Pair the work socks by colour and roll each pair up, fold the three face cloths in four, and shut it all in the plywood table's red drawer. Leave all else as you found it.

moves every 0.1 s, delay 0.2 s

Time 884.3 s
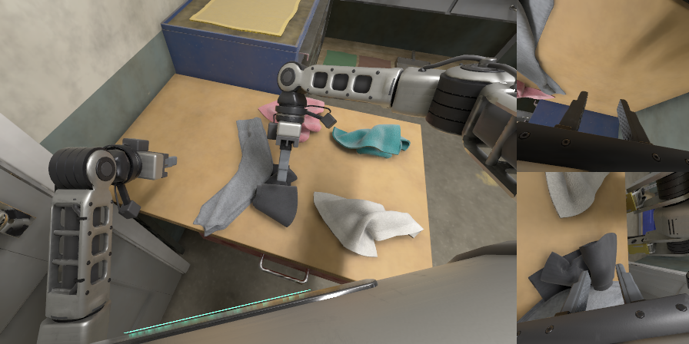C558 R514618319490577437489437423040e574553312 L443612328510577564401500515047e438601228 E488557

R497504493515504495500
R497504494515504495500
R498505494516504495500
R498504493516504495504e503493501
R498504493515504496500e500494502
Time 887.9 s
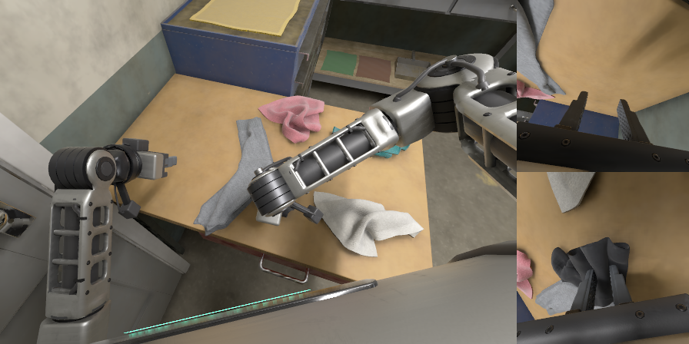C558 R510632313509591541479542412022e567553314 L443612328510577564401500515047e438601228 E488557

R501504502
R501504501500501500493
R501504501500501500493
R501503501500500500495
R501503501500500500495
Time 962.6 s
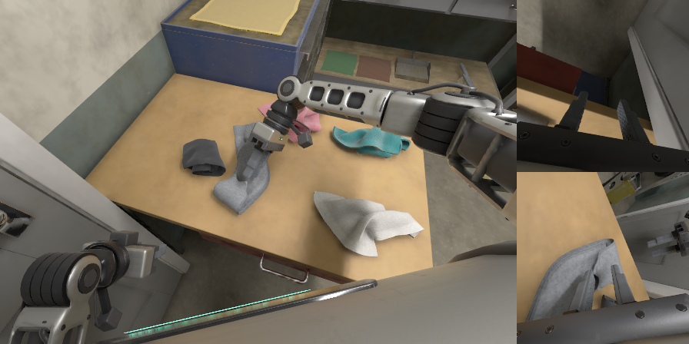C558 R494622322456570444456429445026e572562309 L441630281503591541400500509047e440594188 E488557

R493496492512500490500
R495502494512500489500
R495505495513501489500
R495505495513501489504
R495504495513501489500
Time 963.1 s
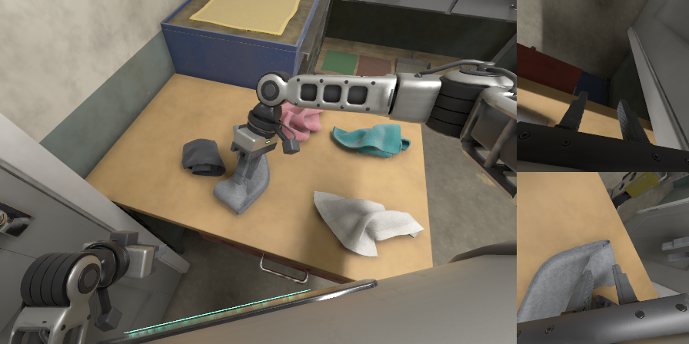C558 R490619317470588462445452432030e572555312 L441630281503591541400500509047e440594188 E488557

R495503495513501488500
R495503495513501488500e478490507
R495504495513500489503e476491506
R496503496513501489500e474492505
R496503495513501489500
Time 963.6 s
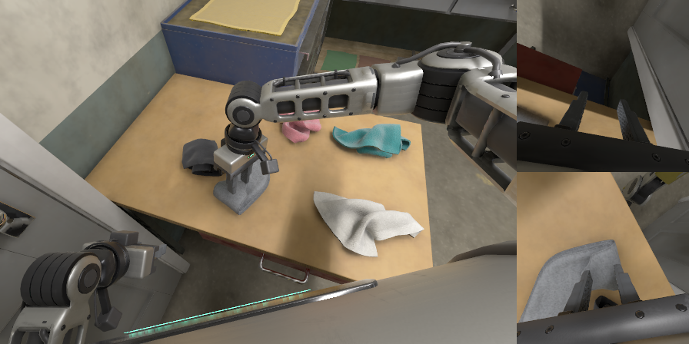C558 R488621314490599486437483425034e563550315 L441630281503591541400500509047e440594188 E488557

R495502495513501489500
R495502495513501489503
R496502495513501488500
R496502495513500488500
R495501495514500489500
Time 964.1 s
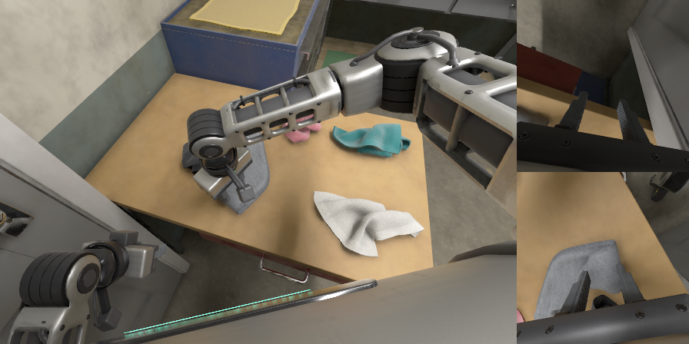C558 R485622312510599511435515425040e548547316 L441630281503591541400500509047e440594188 E488557

R495501495513501490500
R497500497508501493500
hold
hold
hold
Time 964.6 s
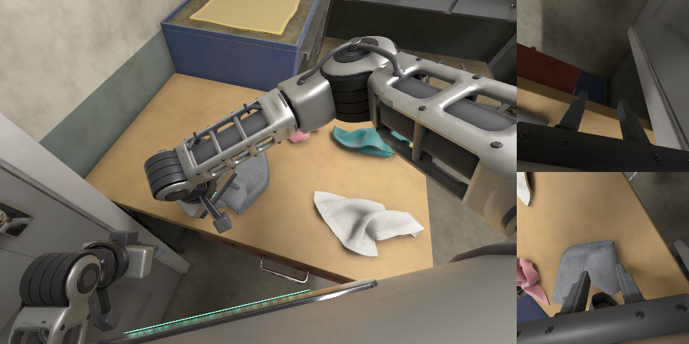C558 R483623309528590532440543433040e532548313 L441630281503591541400500509047e440594188 E488557

R498507498499499501500
R497513497499498501500
R497515496499497500500
R497515497
R500514500500499501500
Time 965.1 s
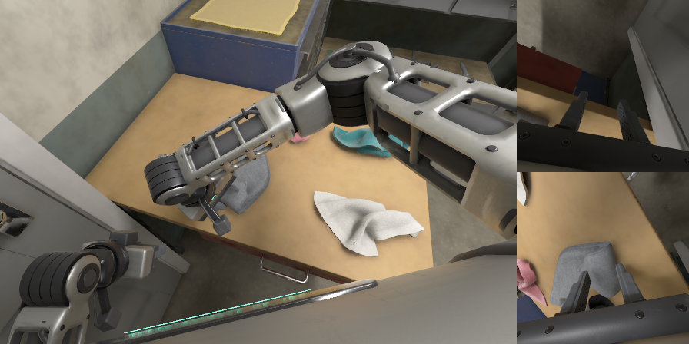C558 R482625309528591532441542431040e531549312 L441630281503591541400500509047e440594188 E488557

R503512504500499501494
R504508504
R502504502500500500492
R500502501
R500502500500500500490
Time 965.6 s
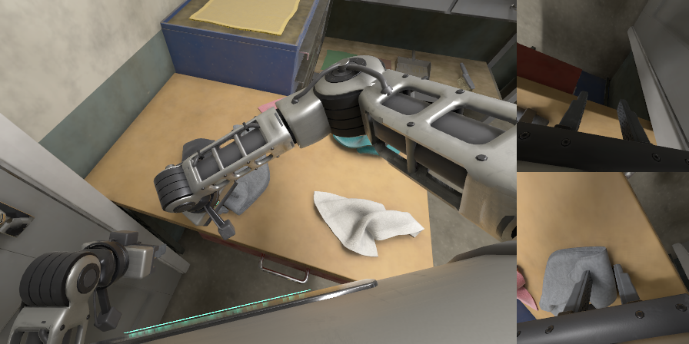C558 R483632309526591532442542430034e531553311 L441630281503591541400500509047e440594188 E488557

R501502501500500500490
R501502501500500500492
R501503501
R501503501500500500494
R500503501499500500495
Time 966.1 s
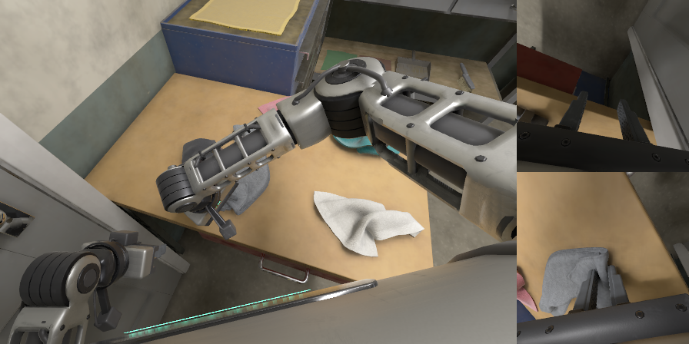C558 R483633310527591532442542430013e531553311 L441630281503591541400500509047e440594188 E488557

hold
R501502501
hold
hold
hold
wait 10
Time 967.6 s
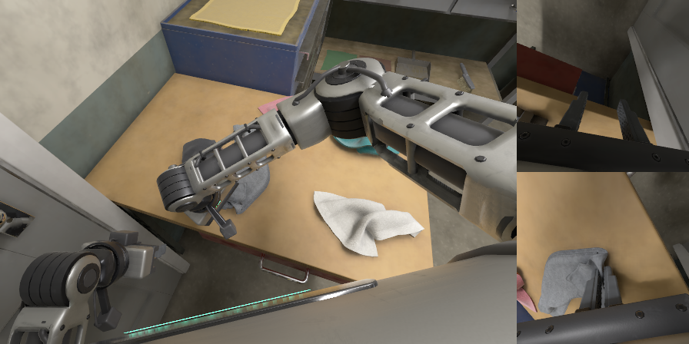C558 R483633310527591532442542430006e531553311 L441630281503591541400500509047e440594188 E488557

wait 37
R501499502495500504500e510495505
R502495502490500508500
R503493503488501510500
R502492502488501510500
R501491502489500510490
R501491502489500510500
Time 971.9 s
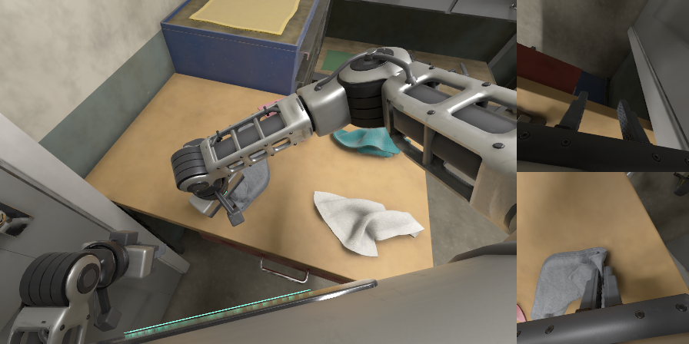C558 R484631310516597519438525426006e539551314 L441630281503591541400500509047e440594188 E488557

R502492503489500510500
R502493503489500510500
R503494504488500510500
R504494504488500510500
R504494504489500510500
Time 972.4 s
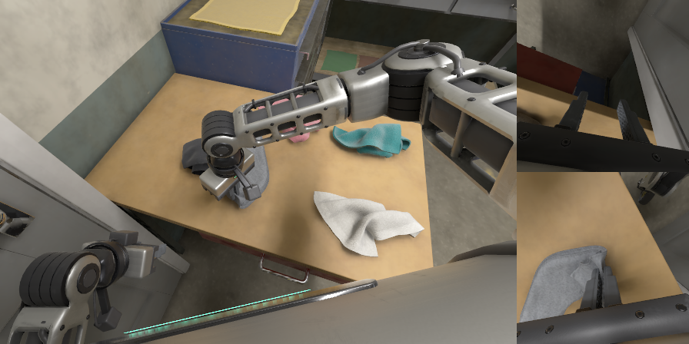C558 R485626312498600498436498423005e553550316 L441630281503591541400500509047e440594188 E488557

R503493503489500509500
R503493504489500509500
R504493504489500509500
R506497506488500509500
R508500509488499510500
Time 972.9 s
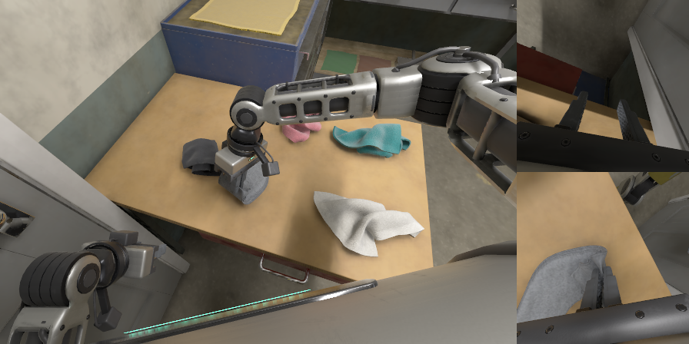C558 R487623314481596478439471426005e565552314 L441630281503591541400500509047e440594188 E488557

R510502511488499510500e511507494
R510501511488499510500
R510501511488499510500
R510502511488499510500
R509505511490499509500
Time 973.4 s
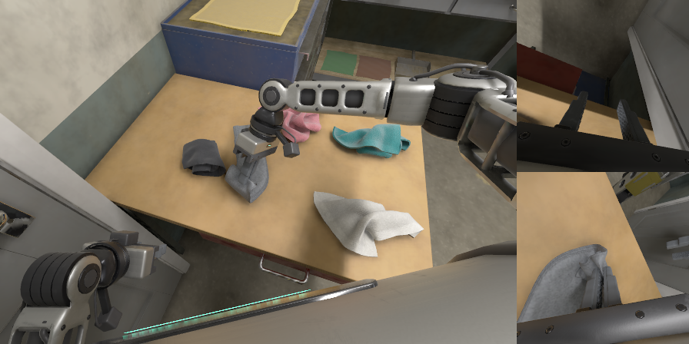C558 R491623319465583457448444435005e572556311 L441630281503591541400500509047e440594188 E488557

R509509510491499507500
R509511510492499506500
R509511511492499506500
R509511511492499507500
R509510510492500506500
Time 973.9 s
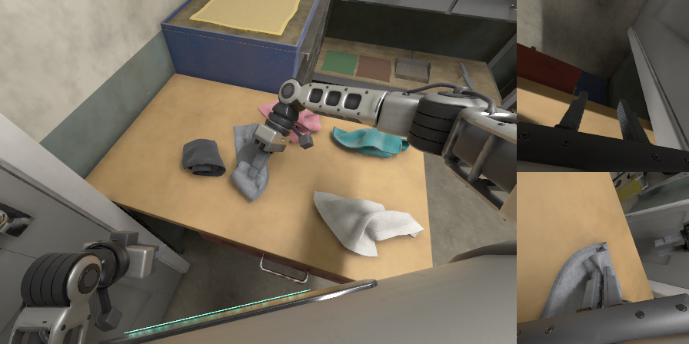C558 R497627325454568442458427447005e569563309 L441630281503591541400500509047e440594188 E488557

R506506506495500504500
hold
hold
hold
hold
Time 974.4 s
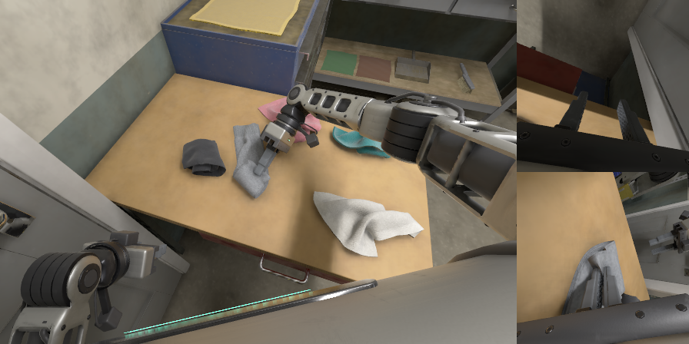C558 R499630329450558436465419453005e560566308 L441630281503591541400500509047e440594188 E488557

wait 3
R501499502500502499515
R502498503501504498500
R504495505
R506492507
R507490508
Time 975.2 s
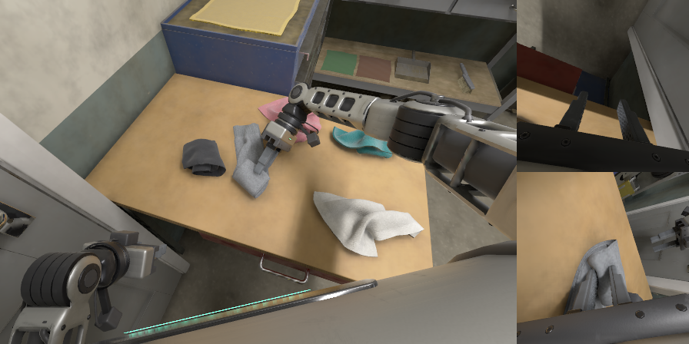C558 R500629330449560439461420454020e563566308 L441630281503591541400500509047e440594188 E488557

R506491507
R503495504
hold
R500500500
hold
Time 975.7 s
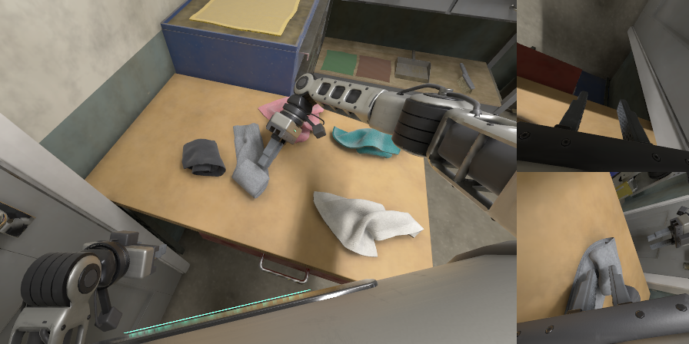C558 R503625333449560439461420454020e564564309 L441630281503591541400500509047e440594188 E488557

R500499500501500499505
R498495498505500496500
R497491496509500492505
R496488495511500490500e522483504
R496487495512500490505e518481505
R496487495512500491500e514482504
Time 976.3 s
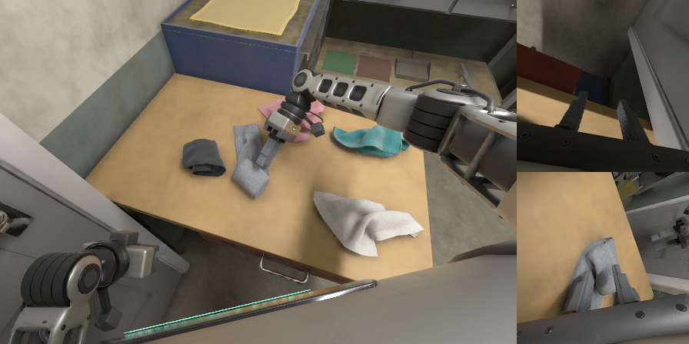C558 R502623332453567443457426448030e569561309 L441630281503591541400500509047e440594188 E488557

R496488495512500491500
R496494495512500490500
R496501495512500489504
R496504495512500489500
R495504495512500489500
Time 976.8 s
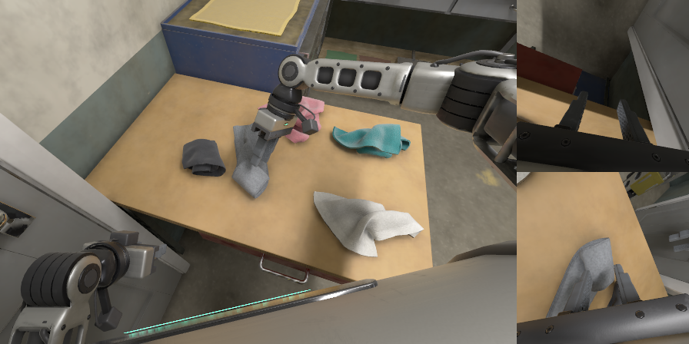C558 R500618329467586461445449434035e576552312 L441630281503591541400500509047e440594188 E488557

R495503495512501489500
R495503495513501489503
R496503495513500489500
R496503495512500489500
R496503495512501489500e480492506
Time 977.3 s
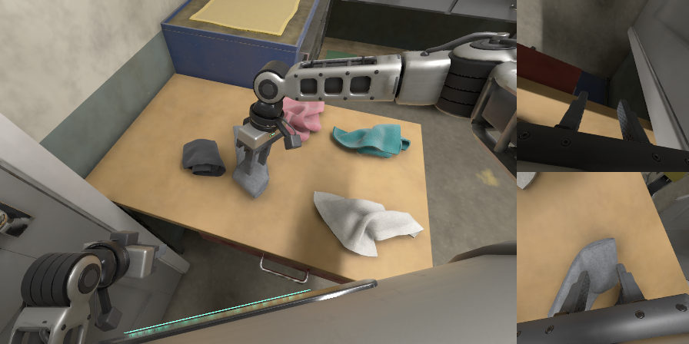C558 R497620327486598483437478426042e571547314 L441630281503591541400500509047e440594188 E488557

R495503495513501489503e476492506
R496502495513500489500
R496502495512500489500
R496502496512501489500
R496501496513501489503
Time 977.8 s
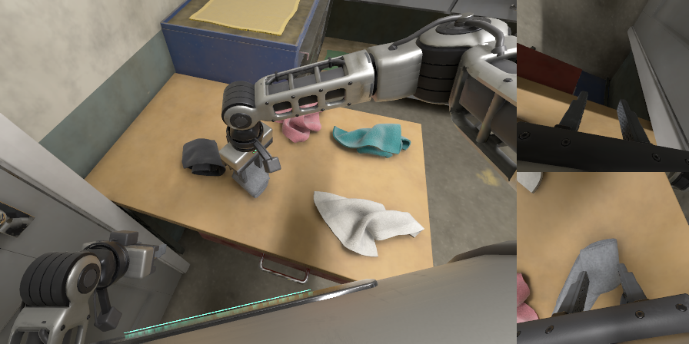C558 R495621324504600505435506425045e560543317 L441630281503591541400500509047e440594188 E488557

R496501495513501489500
R495501495512500489500
R497500496507500493500
hold
hold
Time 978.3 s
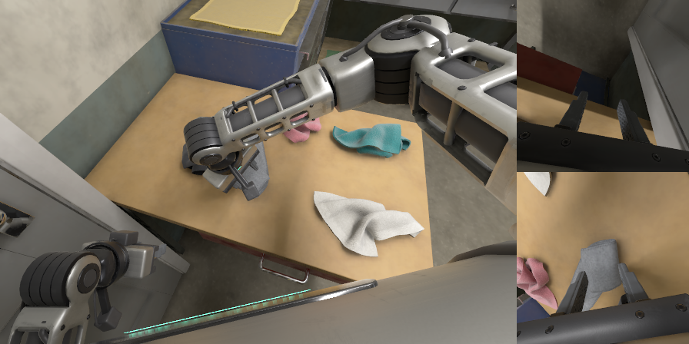C558 R493621321526592530439540431048e544544317 L441630281503591541400500509047e440594188 E488557

R500501501500500500500
hold
R500501500500500500503
R499506499500501500500
R498512499500502500500
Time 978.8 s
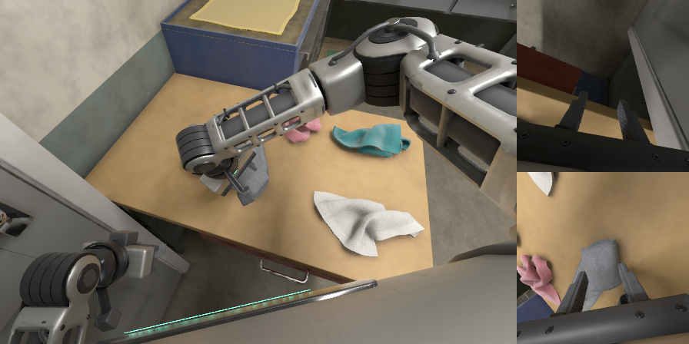C558 R493621321528590532440543432048e542544316 L441630281503591541400500509047e440594188 E488557

R497515500500502500500
R497516501500502500500
R501515503
R504514504500500500492e502503499
R504509504
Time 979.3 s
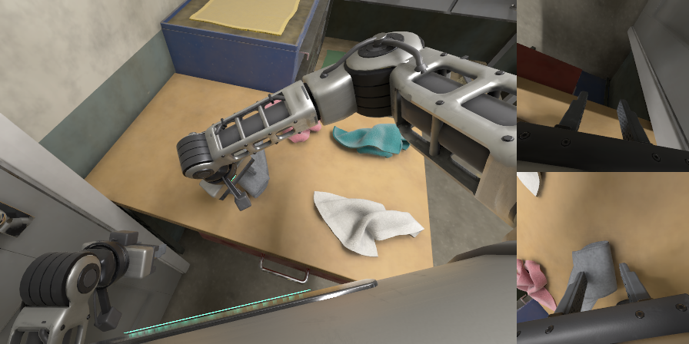C558 R492627321530590531438543434051e540548315 L441630281503591541400500509047e440594188 E488557

R502504503500500500491
R502503502
R502503501500500500490
R501503501
R501502501500500500490
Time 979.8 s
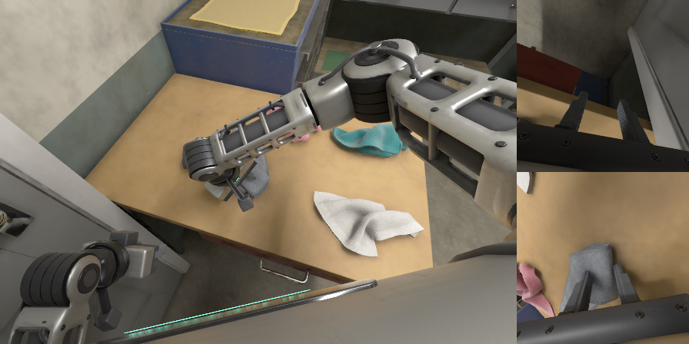C558 R493632323530590531438543434034e540549315 L441630281503591541400500509047e440594188 E488557

R501503501
R502503501500500501492
R501502501500500501492
R501502500500500500495
R501502500499500500495
